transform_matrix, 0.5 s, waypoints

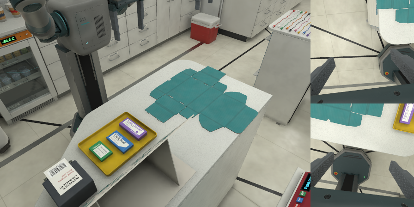R 516 -80 324, 0 0 -100, 0 -100 0, 128. L 558 454 307, 0 0 -100, 0 -100 0, 128. Base. Camera 1185 -685 718, -49 56 -67, 76 65 -2
right matrix: 1.000 0.000 -0.003 0.516 0.000 -1.000 -0.002 -0.080 -0.003 0.002 -1.000 0.324; gripper: 0.128
left matrix: 1.000 0.000 -0.002 0.558 0.000 -1.000 -0.001 0.454 -0.002 0.001 -1.000 0.307; gripper: 0.128
base: 0.000 0.000 0.000

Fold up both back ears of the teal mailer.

right matrix: 1.000 0.000 -0.002 0.516 0.000 -1.000 0.000 -0.080 -0.002 0.000 -1.000 0.324
left matrix: 1.000 0.000 0.000 0.558 0.000 -1.000 0.000 0.454 0.000 0.000 -1.000 0.308
base: 0.056 0.112 -0.101
